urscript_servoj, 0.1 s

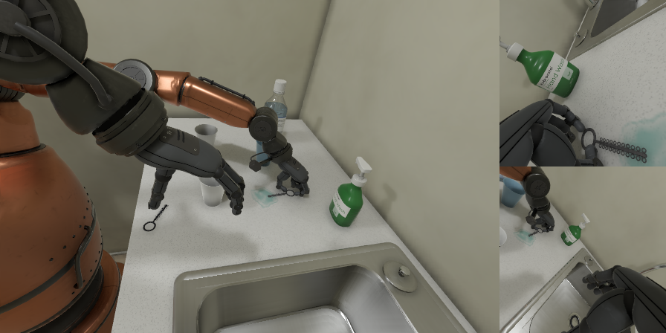R joints 1 3 1 118 -39 26 23, 460 -230 217, 0 0 -100, 100 0 0, 81, tips 13 -10 103, 18 89 104, 3 90 105, -11 90 102. L joints -7 85 20 27 -35 38 -15, 726 -26 -1, 6 4 -100, -84 54 -3, 13, tips 14 -21 91, 15 -55 92, 5 -37 59, -8 -34 53. Torso joints 140. Camera 456 -447 443, 25 75 -61, 97 -22 12
servoj([0.0136, 0.0473, 0.0094, 2.0604, -0.6777, 0.4470, 0.4073]) # right
rq_move(0) # right
set_thumb([0.013, -0.010, 0.103]) # right
set_index([0.018, 0.089, 0.104]) # right
set_middle([0.003, 0.090, 0.105]) # right
set_ring([-0.011, 0.090, 0.102]) # right
servoj([-0.1180, 1.4891, 0.3493, 0.4669, -0.6179, 0.6593, -0.2605]) # left
rq_move(215) # left
set_thumb([0.014, -0.021, 0.091]) # left
set_index([0.015, -0.055, 0.092]) # left
set_middle([0.005, -0.037, 0.059]) # left
set_ring([-0.008, -0.034, 0.053]) # left
set_torso([0.140])

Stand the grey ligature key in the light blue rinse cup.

servoj([-0.1197, 1.4809, 0.3483, 0.4716, -0.6172, 0.6637, -0.2581]) # left
rq_move(255) # left
set_thumb([0.014, -0.022, 0.089]) # left
set_index([0.016, -0.049, 0.090]) # left
set_middle([0.005, -0.037, 0.056]) # left
set_ring([-0.008, -0.034, 0.051]) # left
